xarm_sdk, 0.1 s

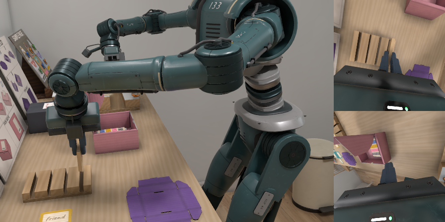R 417 -155 132, -1 50 -86, 4 -86 -50, 0. L 521 290 95, 1 -42 -91, -100 -3 0, 7. Base. Camera 441 1186 451, -14 -94 -30, -99 16 -5
right.set_servo_cartesian([416.9, -155.3, 131.7, -149.7, -0.4, 2.3])
right.set_gripper_position(0)
left.set_servo_cartesian([521.1, 290.3, 95.3, -179.8, -24.9, -88.6])
left.set_gripper_position(57)
base.move(0.0, 0.0, 0.0)

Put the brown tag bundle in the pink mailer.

right.set_servo_cartesian([416.7, -155.3, 131.7, -149.8, -0.5, 2.2])
right.set_gripper_position(4)
left.set_servo_cartesian([496.7, 273.0, 125.4, -183.5, -27.5, -78.7])
left.set_gripper_position(54)
base.move(-0.1, -0.1, 0.0)
